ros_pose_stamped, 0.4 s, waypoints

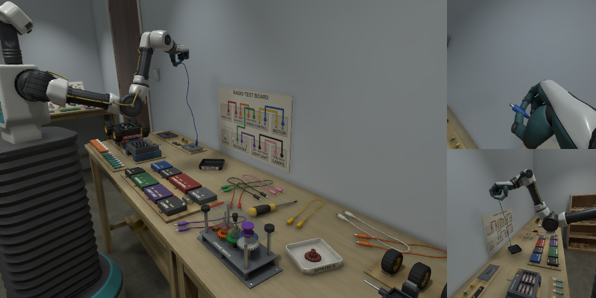R 633 -307 481, 46 27 -85, 86 11 50, 0, tips 21 36 106, 19 56 108, 7 45 62, -10 43 56, -22 42 51. Base. Camera -439 -1449 533, 74 60 -31, 63 -78 -3
pose: {position: {x: 0.6330, y: -0.3065, z: 0.4813}, orientation: {x: 0.615, y: 0.739, z: 0.259, w: 0.093}}
gripper: {position: 0.0000}
thumb: {thumb_x: 0.0215, thumb_y: 0.0357, thumb_z: 0.1056}
index: {index_x: 0.0186, index_y: 0.0558, index_z: 0.1079}
middle: {middle_x: 0.0065, middle_y: 0.0448, middle_z: 0.0624}
ring: {ring_x: -0.0101, ring_y: 0.0435, ring_z: 0.0556}
little: {little_x: -0.0224, little_y: 0.0424, little_z: 0.0510}
base: {forward: 0.0000, left: 0.0000, turn_left: 0.000}

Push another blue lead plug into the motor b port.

pose: {position: {x: 0.6666, y: -0.3250, z: 0.4823}, orientation: {x: 0.455, y: 0.849, z: 0.127, w: 0.234}}
gripper: {position: 0.0004}
thumb: {thumb_x: 0.0235, thumb_y: 0.0597, thumb_z: 0.0896}
index: {index_x: 0.0236, index_y: 0.0348, index_z: 0.0919}
middle: {middle_x: 0.0065, middle_y: 0.0446, middle_z: 0.0622}
ring: {ring_x: -0.0101, ring_y: 0.0438, ring_z: 0.0548}
little: {little_x: -0.0220, little_y: 0.0423, little_z: 0.0512}
base: {forward: 0.0001, left: 0.0000, turn_left: 0.000}
